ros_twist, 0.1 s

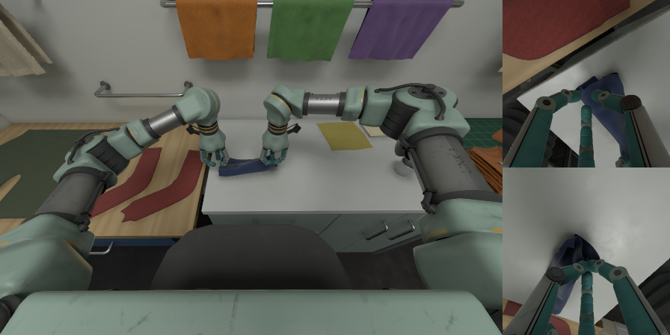R 518 -82 485, 0 0 -100, -100 -1 0, 0, tips 0 -4 147, 6 4 147, -10 7 143. L 513 127 487, -1 -1 -100, 100 2 -1, 19, tips 0 18 146, 14 -9 147, -16 -9 146. Base. Head 0 52. Camera 103 0 973, 62 0 -79, 0 -100 0

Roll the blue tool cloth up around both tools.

right_twist: {linear: {x: -0.008, y: 0.006, z: -0.023}, angular: {x: 0.00, y: 0.00, z: 0.00}}
right_gripper: {position: 0.005}
right_thumb: {thumb_x: 0.000, thumb_y: 0.000, thumb_z: 0.000}
right_index: {index_x: 0.000, index_y: 0.000, index_z: 0.000}
right_middle: {middle_x: 0.000, middle_y: 0.000, middle_z: 0.000}
left_twist: {linear: {x: -0.026, y: 0.061, z: 0.053}, angular: {x: 0.00, y: 0.00, z: 0.00}}
left_gripper: {position: 0.032}
left_thumb: {thumb_x: 0.000, thumb_y: 0.000, thumb_z: 0.000}
left_index: {index_x: 0.000, index_y: 0.000, index_z: 0.000}
left_middle: {middle_x: 0.000, middle_y: 0.000, middle_z: 0.000}
cmd_vel: {linear: {x: 0.000, y: 0.000}, angular: {z: 0.00}}
head: {pan: 0.00, tilt: 0.00}
